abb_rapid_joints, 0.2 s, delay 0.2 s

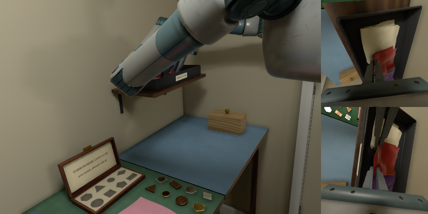R joints 77 21 -72 75 74 -74 -67, 790 -47 396, 28 33 -90, 83 39 40, 11. L joints 58 17 -49 97 40 -93 164, 745 48 398, 49 -19 -85, 83 39 39, 5. Torso joints 935. Base. Camera -258 605 589, 85 -44 -30, -48 -87 -8
T_ROB_R: MoveAbsJ [77.2,21.4,-72.2,74.6,74.3,-73.6,-67.0], vmax, fine, tool0;
T_ROB_R: g_MoveTo 10.9;
T_ROB_L: MoveAbsJ [58.3,17.2,-49.0,96.6,39.5,-93.4,164.4], vmax, fine, tool0;
T_ROB_L: g_MoveTo 5.0;
Set_torso [934.9];
Set_base [0.0,0.0,0.0];

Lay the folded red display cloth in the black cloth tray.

T_ROB_R: MoveAbsJ [76.8,20.4,-72.3,72.6,74.1,-72.9,-68.0], vmax, fine, tool0;
T_ROB_R: g_MoveTo 20.9;
T_ROB_L: MoveAbsJ [58.4,17.2,-48.9,96.2,39.7,-93.3,164.1], vmax, fine, tool0;
T_ROB_L: g_MoveTo 17.0;
Set_base [0.1,0.0,0.0];
